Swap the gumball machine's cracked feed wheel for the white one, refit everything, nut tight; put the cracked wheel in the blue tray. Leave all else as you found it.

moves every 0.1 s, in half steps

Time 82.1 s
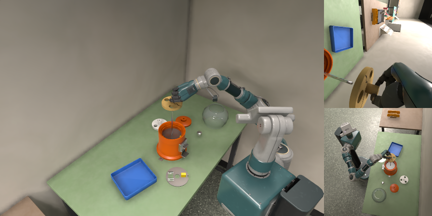C538 R514668490433556549441500419008t515531624i515562625m507545563r490543556l478542551e625683485

R461494455
R448518442
R440540433e462510502
R439558429e459518501
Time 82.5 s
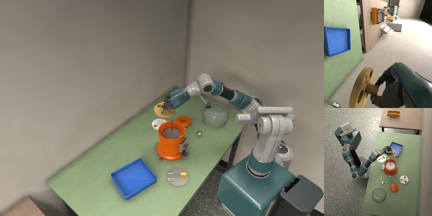C538 R503672478434556550440500420008t515531624i515562625m507545563r490543556l478542551e617683486

R442570431e459524499
R445578434500500502500e458532497
R445582436
R447584436
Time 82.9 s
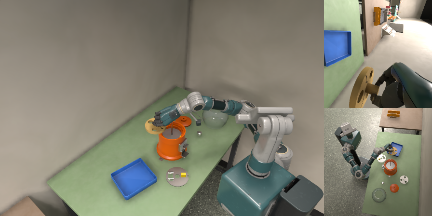C538 R491688466434556550440500420008t515531624i515562625m507545563r490543556l478542551e608688485

R445582436
R445582436
R445584438
R447582438
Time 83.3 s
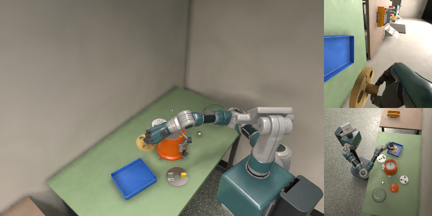C538 R480705454434556550440501420008t515531624i515562625m507545563r490543556l478542551e597698482

R447582438500502502500
R445582438
R445584438
R450576441
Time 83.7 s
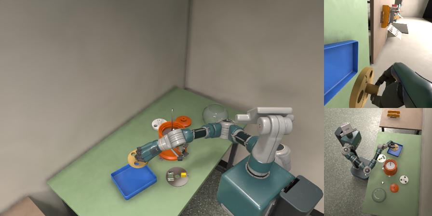C538 R469723442434556551439500421008t515531624i515562625m507545563r490543556l478542551e585710475

R455568446
R464552459
R475538471
R486522483
